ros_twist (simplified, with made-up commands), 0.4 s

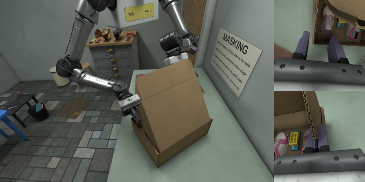R 489 -336 151, 95 -10 -29, -11 -99 0, 3. L 481 -78 235, 56 -9 -83, -20 -98 -3, 42. Base. Camera 796 -522 564, -68 42 -60, 58 81 -9

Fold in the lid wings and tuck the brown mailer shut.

right_twist: {linear: {x: 0.000, y: 0.000, z: 0.000}, angular: {x: 0.00, y: 0.00, z: 0.00}}
right_gripper: {position: 0.000}
left_twist: {linear: {x: -0.064, y: -0.031, z: 0.089}, angular: {x: 0.21, y: -0.19, z: -0.65}}
left_gripper: {position: 0.060}
cmd_vel: {linear: {x: 0.000, y: 0.000}, angular: {z: 0.000}}
